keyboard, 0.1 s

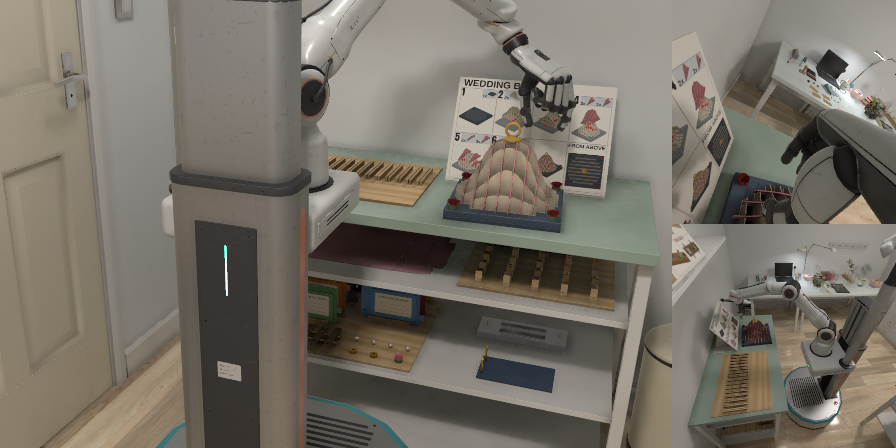R 531 408 1848, 4 100 0, 84 -4 -55, 37, tips 21 26 176, 22 107 178, 9 62 105, -14 57 93, -30 56 84. Base. Camera 1372, 1 35 94, 100 -2 0

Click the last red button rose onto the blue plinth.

esc
